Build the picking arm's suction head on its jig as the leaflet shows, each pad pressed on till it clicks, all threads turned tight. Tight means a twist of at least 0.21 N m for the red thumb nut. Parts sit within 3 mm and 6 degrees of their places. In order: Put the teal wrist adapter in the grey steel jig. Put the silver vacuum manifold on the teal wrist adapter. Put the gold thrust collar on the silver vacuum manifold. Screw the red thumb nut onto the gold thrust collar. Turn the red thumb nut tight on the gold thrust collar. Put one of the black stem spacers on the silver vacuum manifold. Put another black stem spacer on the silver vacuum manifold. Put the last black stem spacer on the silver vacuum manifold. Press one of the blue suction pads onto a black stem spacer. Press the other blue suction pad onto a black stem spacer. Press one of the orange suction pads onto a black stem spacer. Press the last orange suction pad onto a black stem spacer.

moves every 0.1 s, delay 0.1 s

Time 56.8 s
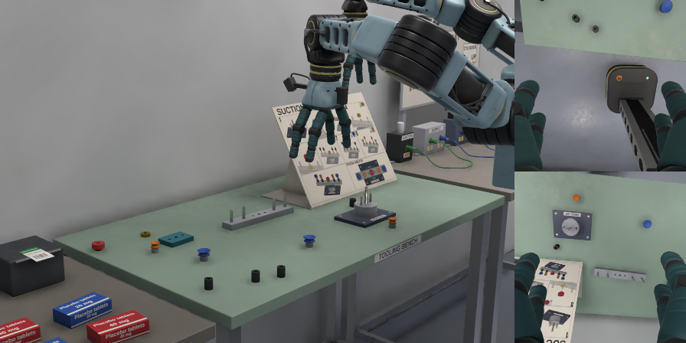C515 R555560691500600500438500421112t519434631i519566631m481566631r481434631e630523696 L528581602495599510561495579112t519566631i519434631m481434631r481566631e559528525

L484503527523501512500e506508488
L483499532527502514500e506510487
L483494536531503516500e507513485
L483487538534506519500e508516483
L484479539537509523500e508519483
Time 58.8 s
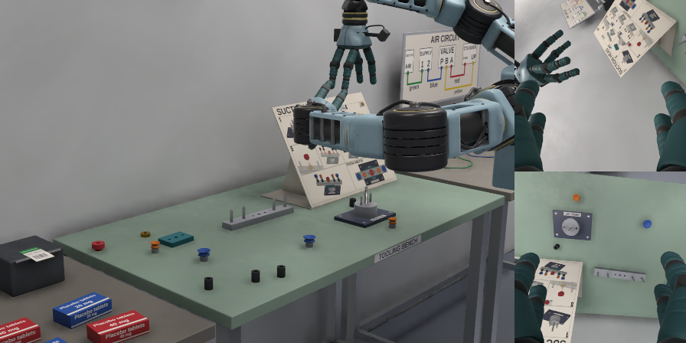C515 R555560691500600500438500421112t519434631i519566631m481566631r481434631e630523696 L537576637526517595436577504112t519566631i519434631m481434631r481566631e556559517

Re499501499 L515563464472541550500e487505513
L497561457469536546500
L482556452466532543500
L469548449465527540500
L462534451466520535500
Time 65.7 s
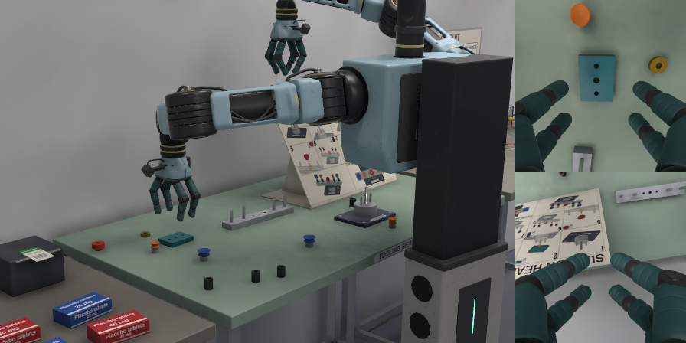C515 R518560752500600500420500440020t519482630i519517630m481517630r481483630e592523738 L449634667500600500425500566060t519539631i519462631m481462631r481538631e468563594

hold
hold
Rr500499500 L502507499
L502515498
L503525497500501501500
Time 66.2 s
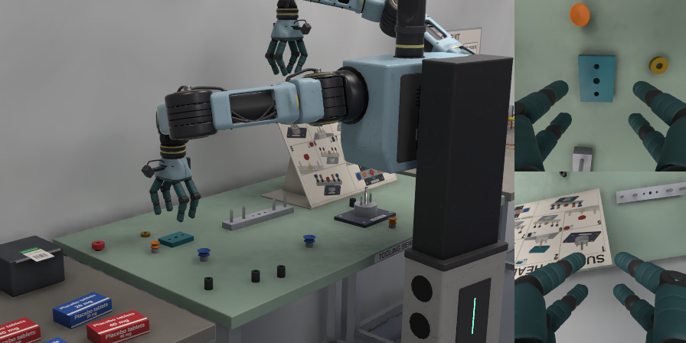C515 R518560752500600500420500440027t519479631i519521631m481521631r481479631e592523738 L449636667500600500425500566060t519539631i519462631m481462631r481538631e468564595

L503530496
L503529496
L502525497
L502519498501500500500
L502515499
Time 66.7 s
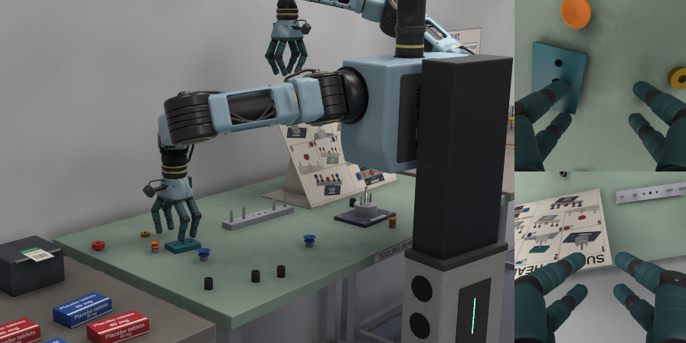C515 R518560752500600500420500440027t519479631i519521631m481521631r481479631e592523738 L450647666500600500426500567061t519539631i519461631m481461631r481538631e467566596

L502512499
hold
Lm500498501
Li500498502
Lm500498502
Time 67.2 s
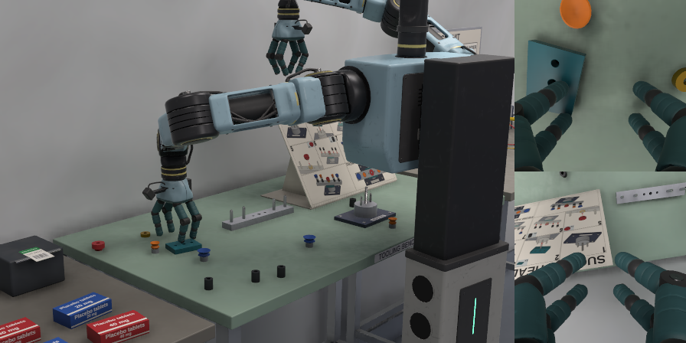C515 R519560752500600500420500440027t519479631i519521631m481521631r481479631e591523738 L450647666502600499426502567060t519539631i519462630m481462630r481538631e467566597

Li500498502m500498502
L501505499
L502496499i500498502
L504483495502502503500
L507469487502507502500m500497501
L512461478502513502500m500499500
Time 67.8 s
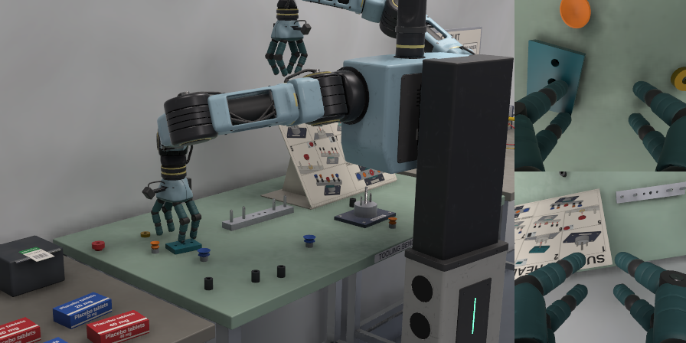C515 R518560753500600500420500440027t519479631i519521631m481521631r481479631e591523738 L450645665500600499427501568062t519539631i519460632m481461632r481538631e468565594

L516464470501519501500i500501499m500501499
L516478470500519500500
L512495477500515500500
L507506487500509499500
hold
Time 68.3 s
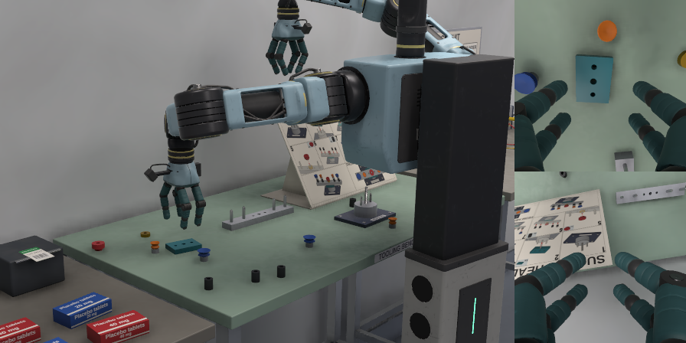C515 R518560752500600500420500440027t519479631i519521631m481521631r481479631e591523738 L455635655499600501444499583061t519539631i519461631m481461631r481538631e474561582

hold
hold
L502499499
hold
L501500499
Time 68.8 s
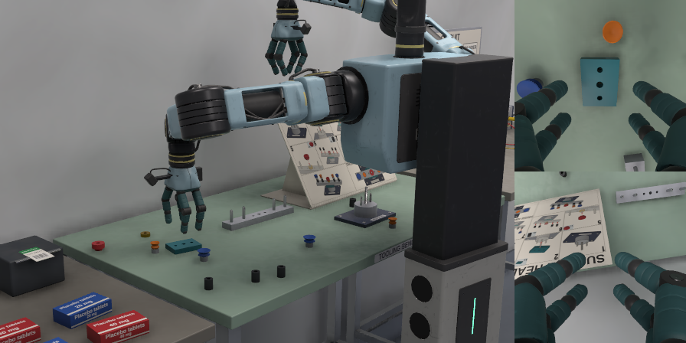C515 R518560752500600500420500440027t519479631i519521631m481521631r481479631e592523738 L456636654500600501446499584061t519539631i519461631m481461631r481538631e474561582

L501506500
L501513500499500501500
L501521500
L501525499
L502524499500500500500
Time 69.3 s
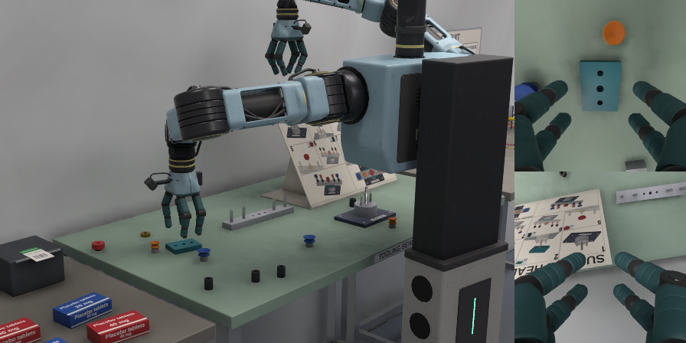C515 R518560752500600500420500440027t519479631i519521631m481521631r481479631e592523738 L455641654499600500446500584061t519539631i519461631m481461631r481538631e473562584

L502521499
L502516499
L501512500
L501507499
hold
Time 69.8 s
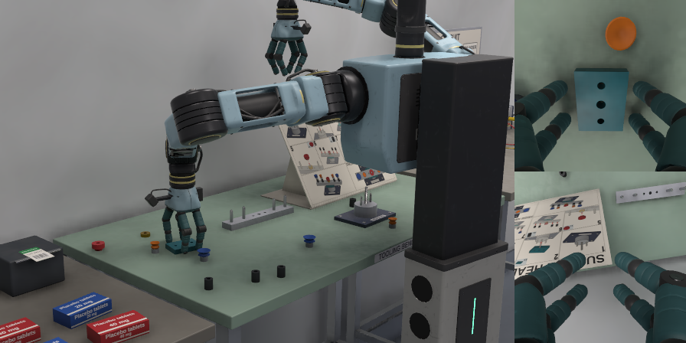C515 R518560752500600500420500440027t519479631i519521631m481521631r481479631e592523738 L455649654500600500446500584061t519539631i519461631m481461631r481538631e472563586

hold
Lt500494500i500506500m500506500r500494500
Lt500499500i500502500m500502500r500498500
Lt500494499i500510499m500510499r500490499
L501501500t500489498i500518497m500518497r500482497
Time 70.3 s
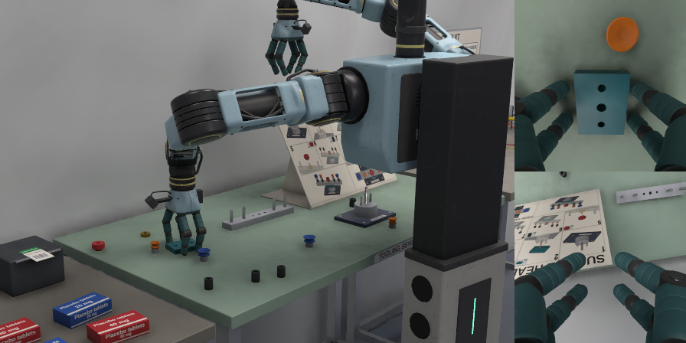C515 R518560752500600500420500440027t519479631i519521631m481521631r481479631e592523738 L455650654500600500446500584055t519536631i519464631m481465631r481535631e472563586

L501500500t500485498i500523496m500522496r500478496
L501495500t500488498m500519496r500481496
L503489501
L510483504
L520480509500499500500
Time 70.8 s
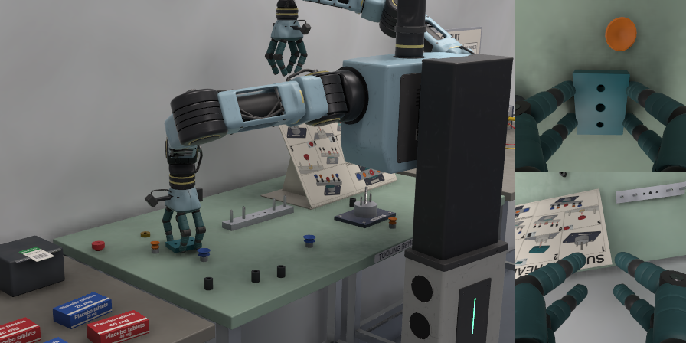C515 R518560752500600500420500440027t519479631i519521631m481521631r481479631e592523738 L456647654500600500446500584044t519531630i519470631m481470630r481531631e472563585

L534479516500498500500
L546480523500497500500
L557481528500497500500
L562481531500497500500e485505530
L566482532500496499500
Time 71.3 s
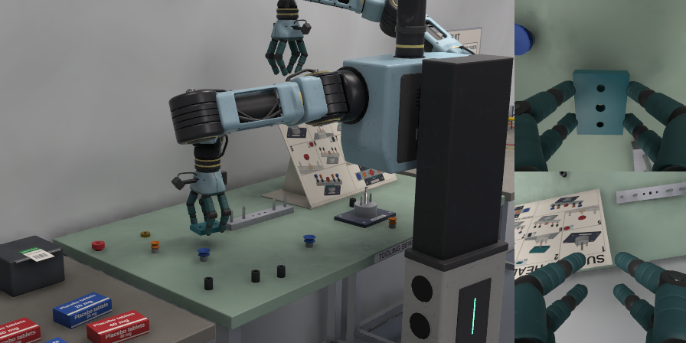C515 R518560752500600500420500440027t519479631i519521631m481521631r481479631e592523738 L475639664499600500443499582044t519531630i519470631m481470630r481531631e469564590

L566482532500496500500
L567483532500496499500
L567484532500496499500
L567485533500496499500
L567485533500497499500
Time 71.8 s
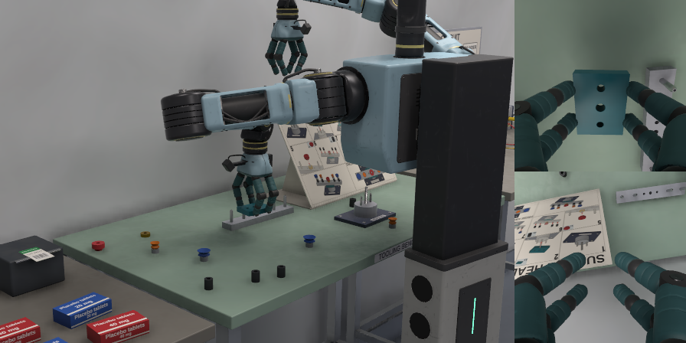C515 R518560752500600500420500440027t519479631i519522631m481522631r481479631e592523738 L502632678499600500438500578044t519531630i519470631m481470630r481531631e463568614

L568485533500497499500e506506581
L568486532500496499500
L568486532500496500500
L568487532500496500500
L568487533501496499500
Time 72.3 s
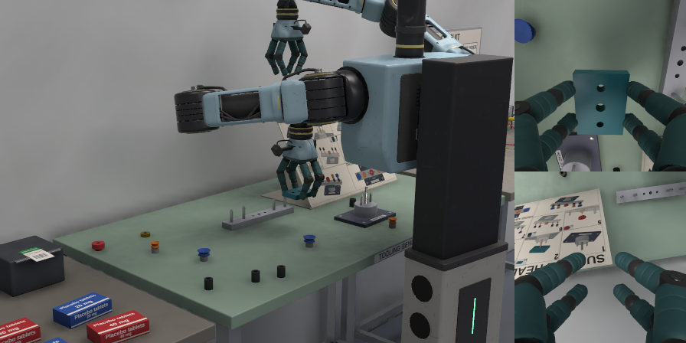C515 R518560752500600500420500440027t519479631i519522631m481522631r481479631e592523738 L530627692499600499434500575044t519531630i519470631m481470630r481531630e469570648

L568488533501496499500
L568489533501496499500
L567491533501497499500
L562494530501497499500
L555497527501497499500
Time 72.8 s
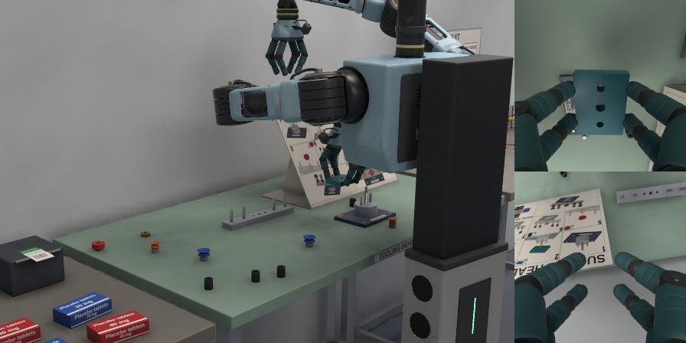C515 R518560753500600500420500440027t519479631i519522631m481522631r481479631e592523738 L558623707499600499430500571044t519531630i519470631m481470630r481531631e490571674

L542501520
L529505514501498499500
L515505508
hold
L501501501
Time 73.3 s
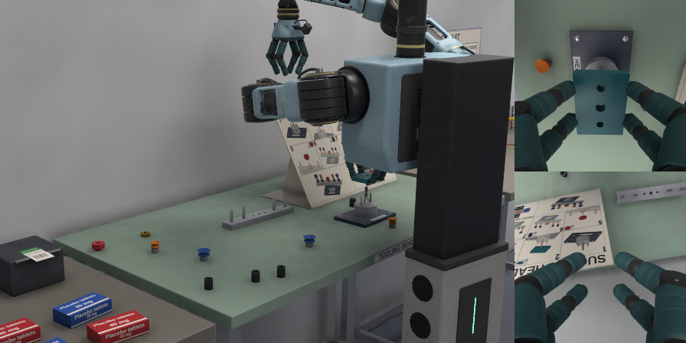C515 R519560753500600500420500440027t519479631i519522631m481522631r481479631e592523738 L570624713499600499428500569044t519531630i519470631m481470630r481531630e501572681

hold
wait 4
L498500498
hold
hold
hold
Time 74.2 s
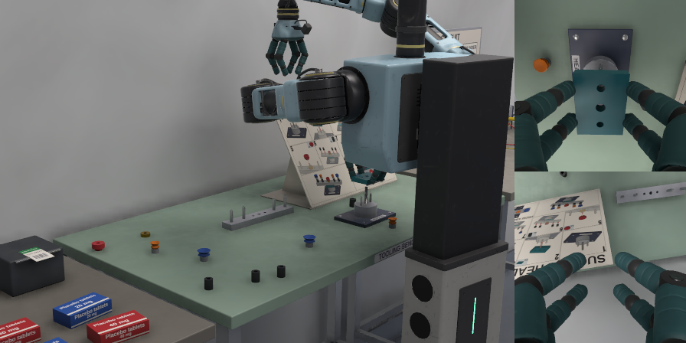C515 R519560753500600500420500440027t519479631i519522631m481522631r481479631e592523738 L569624713500600500428500569044t519531630i519470631m481470630r481531631e501572681

hold
L500506498500499500500
L500512497
L500516497
L500515498500499500500
L500514499
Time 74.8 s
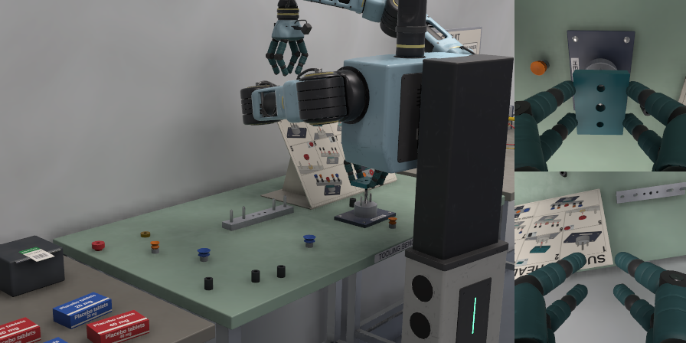C515 R519560753500600500420500440027t519479631i519522631m481522631r481479631e592523738 L569628713500600499427500569044t519531630i519470631m481470630r481531631e501574681

L500513499
L500513499
L500513498
L500513499
L500513499
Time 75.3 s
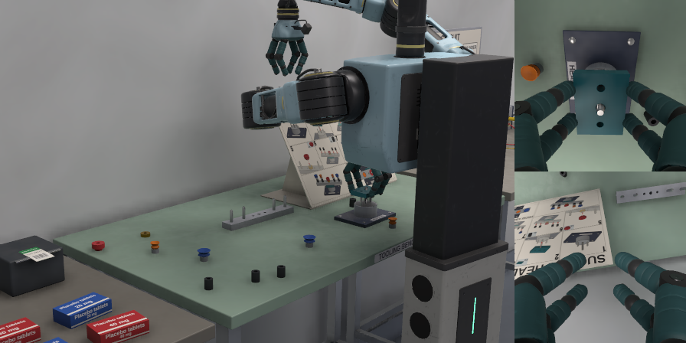C515 R519560753500600500420500440027t519479631i519522631m481522631r481479631e592523738 L569634713500600499427500568044t519531630i519470631m481470630r481531630e501576680

L500513499
L500512499
L500508499
hold
hold
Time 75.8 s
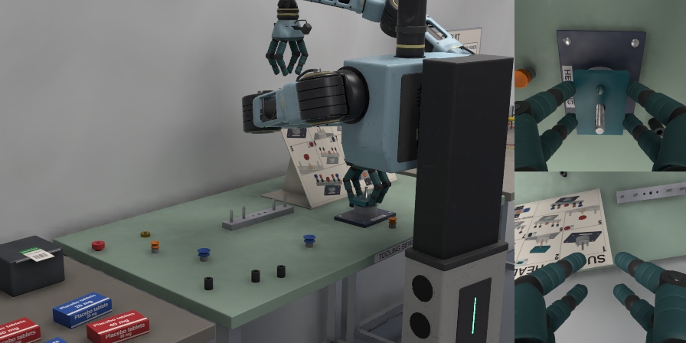C515 R519560753500600500420500440027t519479631i519522631m481522631r481479631e592523738 L569639713500600499427500568044t519531630i519470631m481470630r481530631e501578680

hold
L500500499t500492498i500513497m500513497r500486497
Lt500497499i500504499m500505499r500495499
Lt500501500i500499500m500499500r500501500
Lt500503500i500497500m500497500r500503500
Lt500504500i500496500m500496500r500504500
hold
Li500497500r500503500
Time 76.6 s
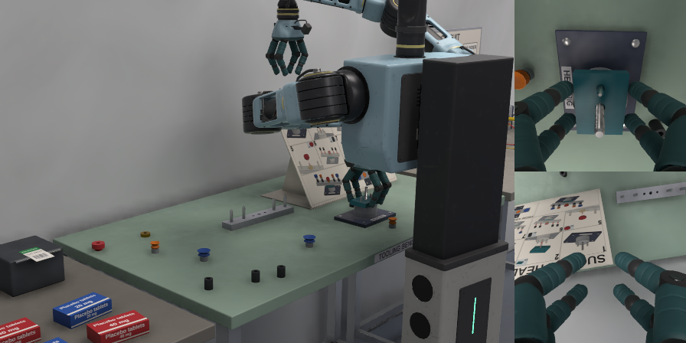C515 R519560753500600500420500440027t519479631i519522631m481522631r481479631e592523738 L569640713500600499427500568053t519535630i519466631m481465630r481534630e501578680

Lm500498500
L501499498t500501501
L501494498m500499501
L500488498
L496479498
L490473496
L476470492500501500500r500501501
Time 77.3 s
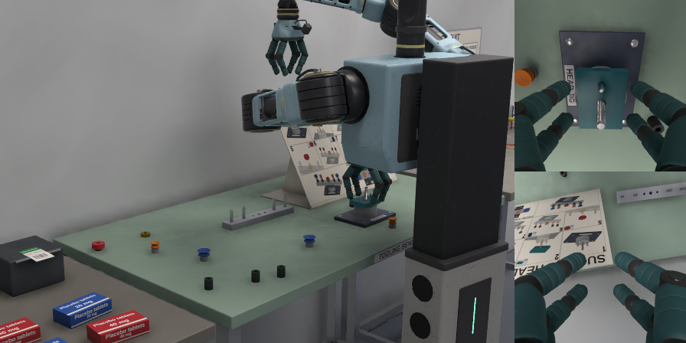C515 R519560753500600500420500440027t519479631i519522631m481522631r481479631e592523738 L569635712500600500427500568055t519536631i519464631m481464631r481536630e500576680

L461471488
L446476486500502500500
L437482486
L431489487500502501500
L429495490500502501500
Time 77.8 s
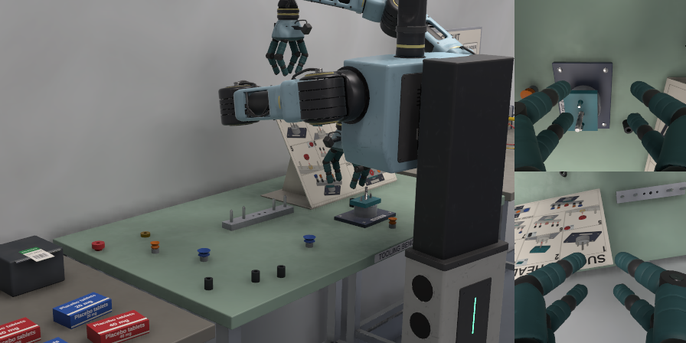C515 R518560753500600500420500440027t519479631i519522631m481522631r481479631e592523738 L550625708500600500428500569055t519536631i519464631m481464631r481537631e482571667

L428499494
L428502497499502501500
L428505501499502501500
L430508504500502501500
L436510506500502501500
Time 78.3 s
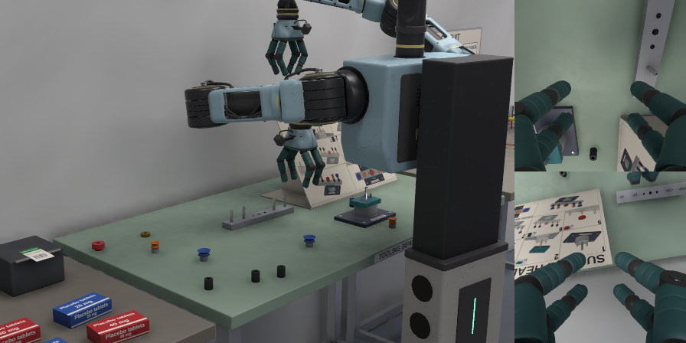C515 R518560752500600500420500440027t519479631i519522631m481522631r481479631e592523738 L519625706500600500430500572055t519536631i519464631m481464631r481537631e468569647

L445512507
L460514506
L474515505
L487511503
hold
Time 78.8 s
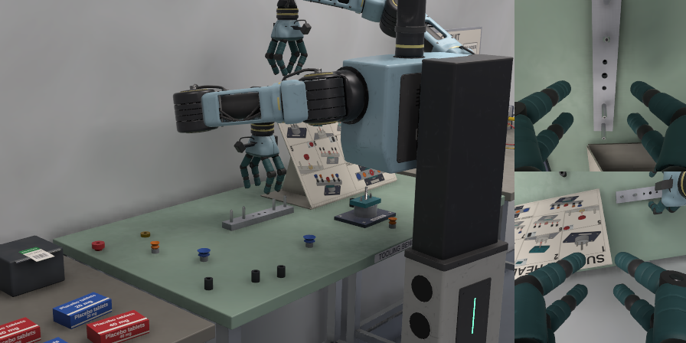C515 R518560752500600500420500440027t519479631i519522631m481522631r481479631e592523738 L500631708500600500431500573056t519536631i519464631m481464631r481537631e466570640

hold
hold
hold
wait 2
L503499500
hold
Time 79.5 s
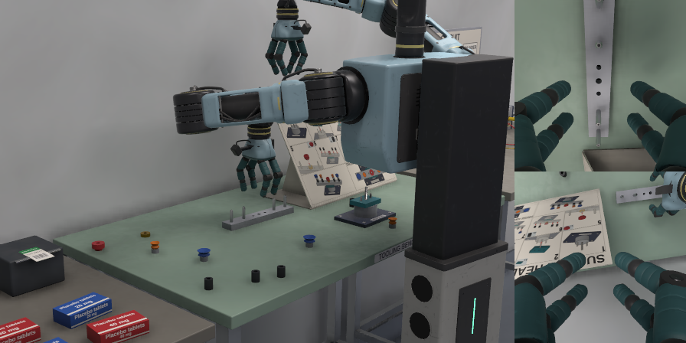C515 R518560752500600500420500440027t519479631i519522631m481522631r481479631e592523738 L499632709500600500431499573056t519536631i519464631m481464631r481537631e466570640

hold
hold
hold
L501507499500501500500t500498500i500503501m500503500r500497500
L501514499t500494500i500509500m500510499r500490499
L501521499t500498500i500503500m500503500r500497500
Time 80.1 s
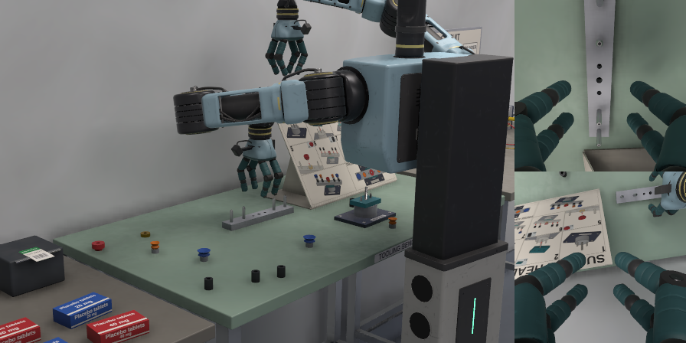C515 R518560752500600500420500440027t519479631i519522631m481522631r481479631e592523738 L500633709500600500432500573051t519534631i519467631m481466631r481534631e466571640

L501523499t500492499i500511498m500511498r500489498
L501524498t500499500i500498500m500498500r500501500
L501523498t500501500
L501522498
L501521499t500502500
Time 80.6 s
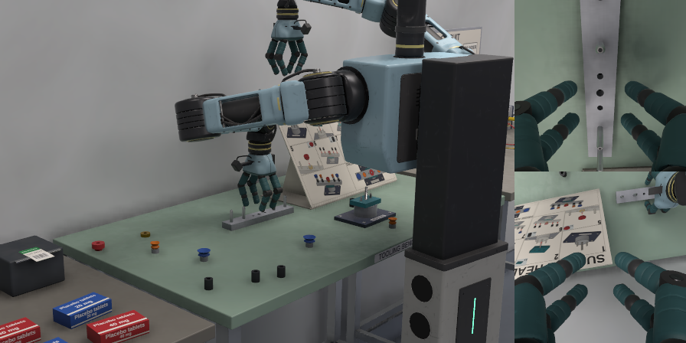C515 R518560752500600500420500440027t519479631i519522631m481522631r481479631e592523738 L500643708500600500432500573047t519532631i519469631m481469631r481531631e467575640

L501519500
L501516499r500501500
L501510499
hold
hold
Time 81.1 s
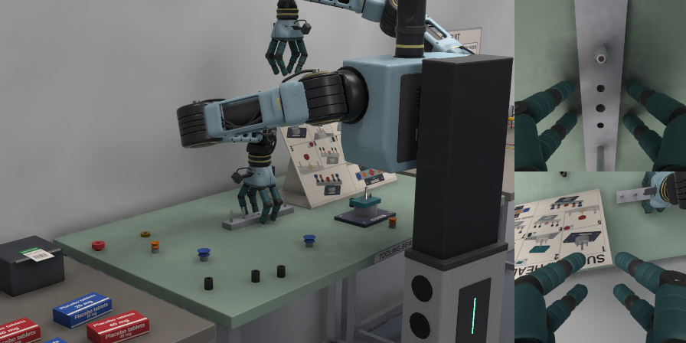C515 R518560752500600500420500440027t519479631i519522631m481522631r481479631e592523738 L500650708500600500432500573048t519533631i519468631m481468631r481532631e468578641

hold
Lt500494500i500506500m500506500r500494500
Lt500488500i500512500m500512500r500488500
Lt500488500
Lt500496499i500507499m500507499r500493499
Lt500493497i500514496m500513496r500486496
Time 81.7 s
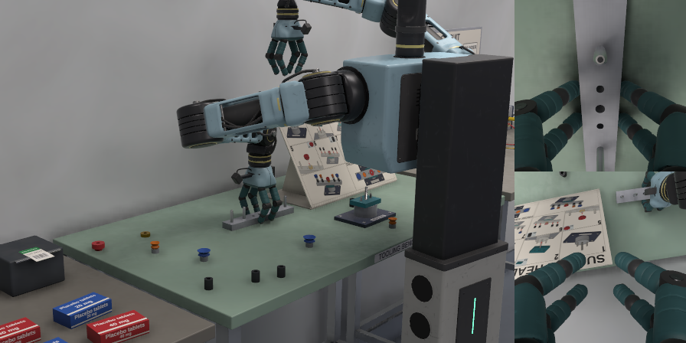C515 R518560752500600500420500440027t519479631i519522631m481522631r481479631e592523738 L500650708500600500432500573031t519524630i519476631m481476631r481524631e468578641

Lt500487494i500523491m500522491r500478491
L501499500t500486495i500523491m500522491r500477491
L501493500
L502487500m500521492e498492501
L510479498
L521475497500499500500
L537470497
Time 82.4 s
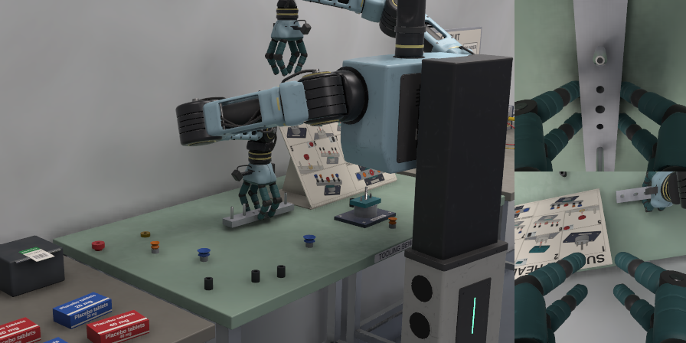C515 R518560752500600500420500440027t519479631i519522631m481522631r481479631e592523738 L501646708500600500432499573030t519523630i519477631m481477630r481523631e467575641

L550467498
L561467500500499499500
L567468503500498499500
L571469507
L571470510500498500500
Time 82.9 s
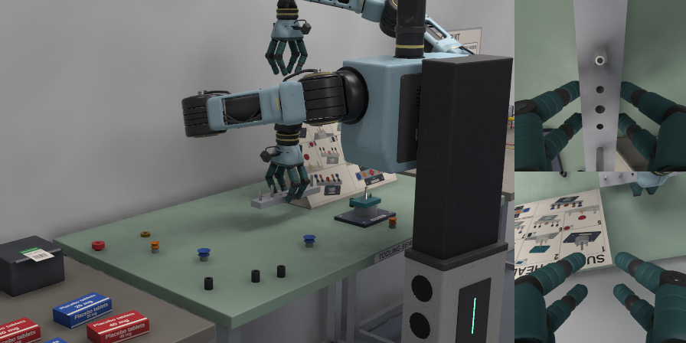C515 R518560752500600500420500440027t519479631i519522631m481522631r481479631e592523738 L523633708500600501430500572030t519523630i519477630m481477630r481523631e473573654

L571472514
L569475517500498500500
L564480520
L557486520500499499500
L543494517
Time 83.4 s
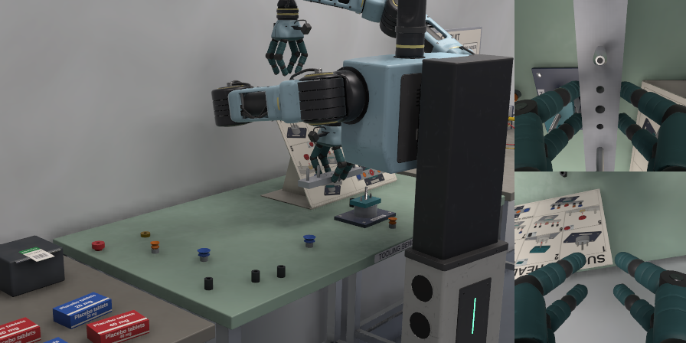C515 R518560753500600500420500440027t519479631i519522631m481522631r481479631e592523738 L552623716499600500428500570030t519523630i519477630m481477630r481523631e491571675

L529501512
L515503507
L506502503
hold
hold
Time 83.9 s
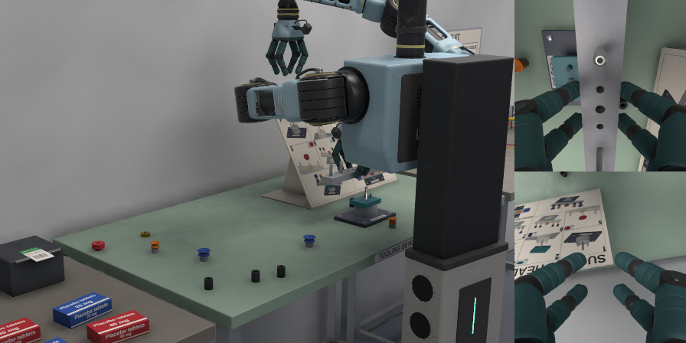C515 R519560753500600500420500440027t519479631i519522631m481522631r481479631e592523738 L562623720500600500428500570030t519523630i519477630m481477630r481523631e497571679

hold
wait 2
L499499498500499500500
Lt500488497
L499499498
hold
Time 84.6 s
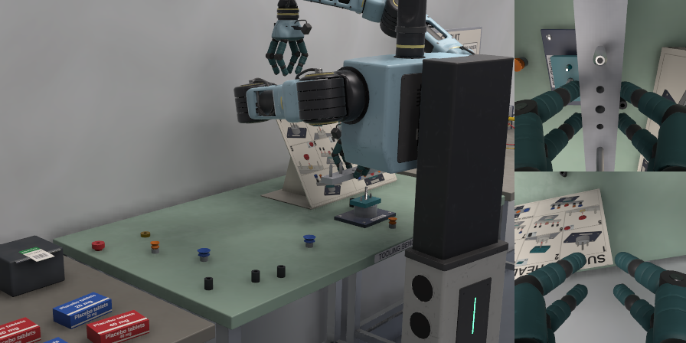C515 R518560753500600500420500440027t519479631i519522631m481522631r481479631e592523738 L561623720500600500428500569030t519523630i519477630m481477630r481523631e497571679

hold
L506499493
L513499487
L519499481
L521499479
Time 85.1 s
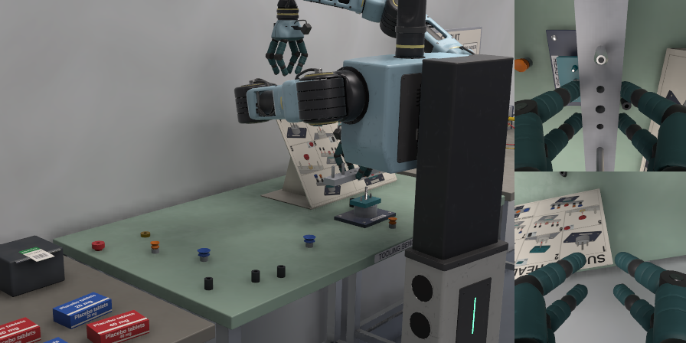C515 R518560753500600500420500440027t519479631i519522631m481522631r481479631e592523738 L564623717500600500428500569030t519523630i519477630m481477630r481523631e498572680

L517502483
L511505488
L505507494
L502508497
L501508498
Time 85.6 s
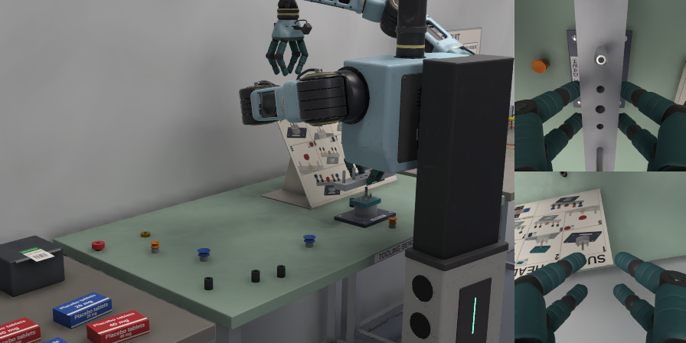C515 R519560753500600500420500440027t519479631i519522631m481522631r481479631e592523738 L569626713500600500428500569030t519523630i519477630m481477630r481523631e500573680

L500508499
L500508499
L500509499
L500511499
L500512499
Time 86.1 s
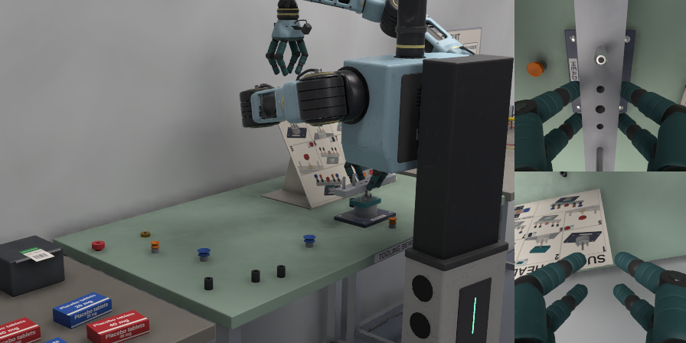C515 R519560753500600500420500440027t519479631i519522631m481522631r481479631e592523738 L569630713500600500428500569030t519523630i519477630m481477630r481523631e500575680

L500512499
L500512499
L500512499
L500511499
L500508499
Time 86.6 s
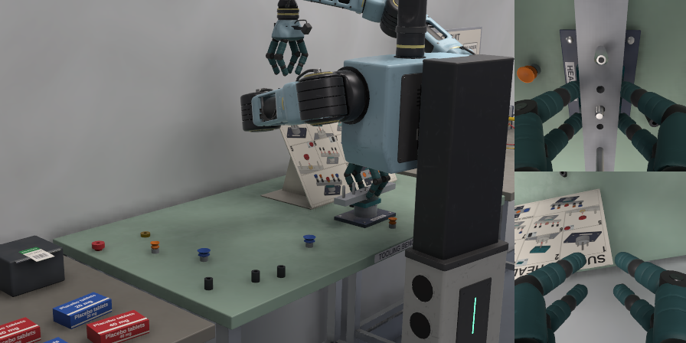C515 R519560753500600500420500440027t519479631i519522631m481522631r481479631e592523738 L569636713500600500428500569030t519523630i519477630m481477630r481523631e501577680

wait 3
Lt500494499i500511497m500511497r500488497
Lt500499500i500499500m500499500r500499500
Lt500502500i500498500m500498500r500502500
Lt500504500i500496500m500496500r500504500
hold
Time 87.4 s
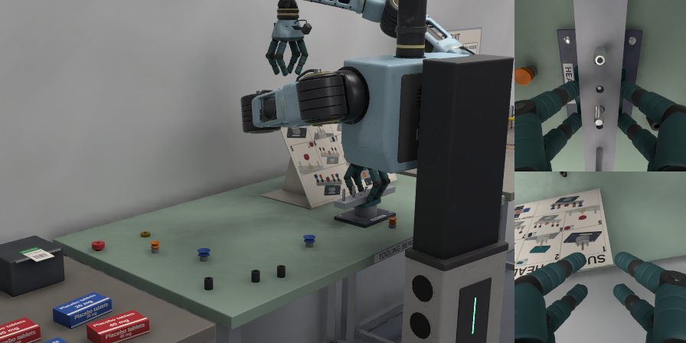C515 R518560753500600500420500440027t519479631i519522631m481522631r481479631e592523738 L569637713500600500428500569034t519525630i519474631m481474631r481525631e501578680

hold
L500500499m500498500r500502500
Lt500501500i500499500r500502500
L500497499t500502500i500499500
L500490499
L498480498500501500500i500499500r500501500
L495470497
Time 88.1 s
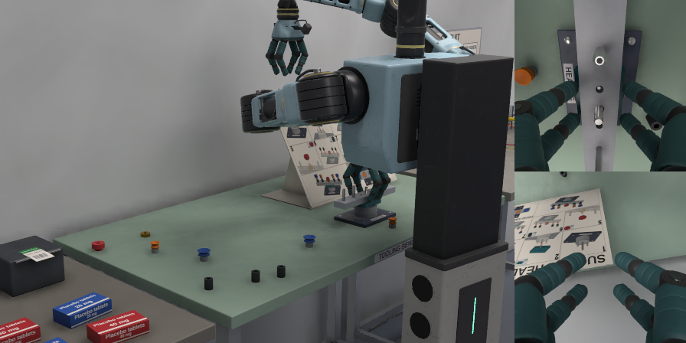C515 R518560753500600500420500440027t519479631i519522631m481522631r481479631e592523738 L569635713500600500428500569041t519529630i519471631m481471631r481529631e500577680

L484462494500504500500
L467458491500507500500
L450460486500512501500
L436467482500514501500
L428475480499516501500
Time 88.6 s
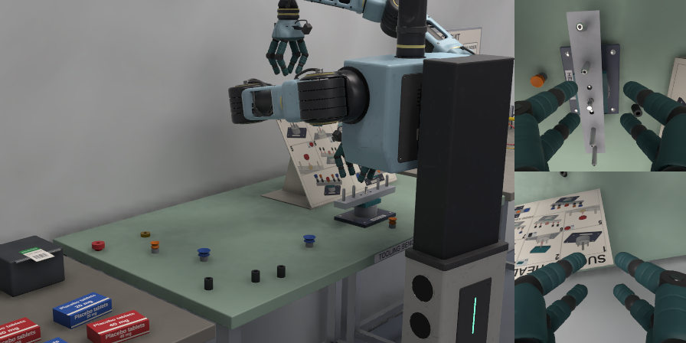C515 R519560753500600500420500440027t519479631i519522631m481522631r481479631e592523738 L557619710500600501435500576042t519529630i519471631m481471631r481529631e487569673

L425482479499517501500
L424487479499517501500
L423491479499517501500
L423495479499517501500
L423497479499518501500
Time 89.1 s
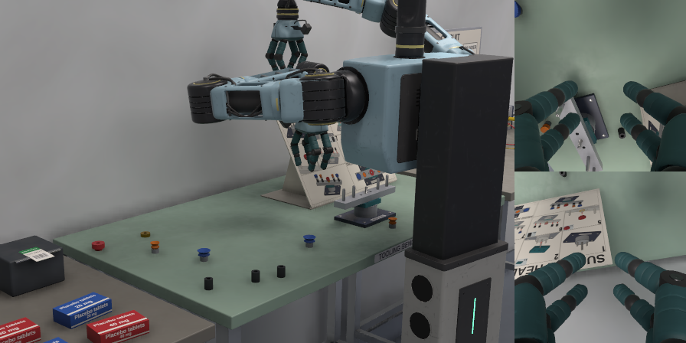C515 R518560752500600500420500440027t519479631i519522631m481522631r481479631e592523738 L526613701501600501455499589042t519529630i519471631m481471631r481529631e468566647

L423500479499518501500
L422502478499518501500
L422504479500517501500
L422505479500517501500
L423507479500517502500
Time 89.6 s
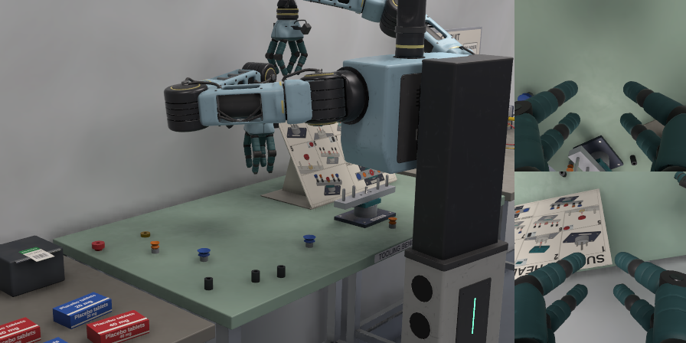C515 R518560752500600500420500440027t519479631i519522631m481522631r481479631e592523738 L493613692501600501479500598042t519529630i519471631m481471631r481529631e462565620

L423509479500517502500
L424512479500517502500e503495468
L424515479500517501500
L425519480500517501500
L426523480500517501500
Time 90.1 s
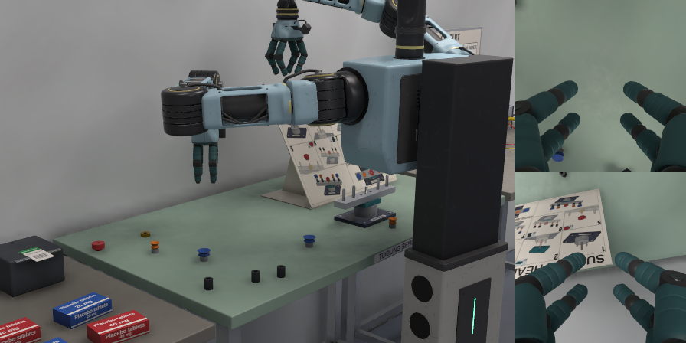C515 R518560752500600500420500440027t519479631i519522631m481522631r481479631e591524738 L461618684501600500504499600042t519529630i519471631m481471631r481529631e464564606

L433529481500515502500
L443534484500513502500
L459535488500509502500
L475532492500506502500
L488524495
